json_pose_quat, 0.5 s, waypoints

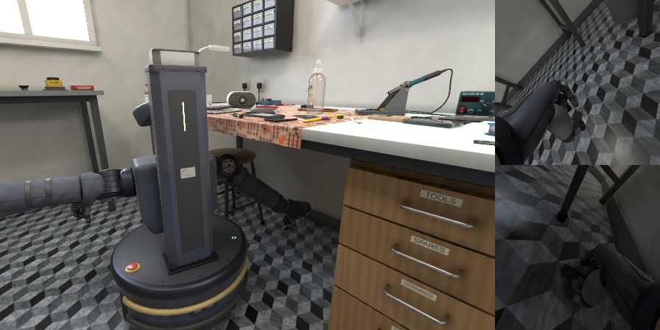R 215 -714 3, 6 0 -100, 100 7 6, 9, tips 18 29 107, 18 61 108, 6 44 67, -10 41 59, -22 41 54. L 369 352 257, 1 0 -100, -100 -9 -1, 3, tips 18 -34 107, 18 -60 108, 7 -44 74, -10 -40 66, -21 -39 60. Base. Camera -915 185 856, 84 -45 -29, -47 -88 0
{"right": {"position": [0.215, -0.714, 0.003], "rotation": [0.019, 0.683, 0.730, 0.020], "gripper": 0.009, "thumb": [0.018, 0.029, 0.107], "index": [0.018, 0.061, 0.108], "middle": [0.006, 0.044, 0.067], "ring": [-0.010, 0.041, 0.059], "little": [-0.022, 0.041, 0.054]}, "left": {"position": [0.369, 0.352, 0.257], "rotation": [0.003, -0.737, 0.676, -0.001], "gripper": 0.003, "thumb": [0.018, -0.034, 0.107], "index": [0.018, -0.060, 0.108], "middle": [0.007, -0.044, 0.074], "ring": [-0.010, -0.040, 0.066], "little": [-0.021, -0.039, 0.060]}, "base": [0.000, 0.000, 0.000]}

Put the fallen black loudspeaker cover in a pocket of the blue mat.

{"right": {"position": [0.214, -0.714, 0.005], "gripper": 0.006, "thumb": [0.017, 0.030, 0.106], "index": [0.019, 0.058, 0.106], "ring": [-0.010, 0.041, 0.060], "little": [-0.021, 0.040, 0.054]}, "left": {"rotation": [0.003, -0.738, 0.675, -0.001], "middle": [0.006, -0.044, 0.075]}, "base": [0.000, 0.000, -0.001]}
